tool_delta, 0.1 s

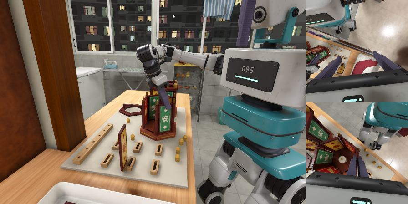R 70 264 675, 38 92 14, 35 0 -94, 7. L 230 -13 323, 0 100 0, 30 0 -95, 128. Base. Camera 442, 0 34 94, 100 -1 0

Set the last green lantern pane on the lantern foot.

R500500500500500500517 B500500500
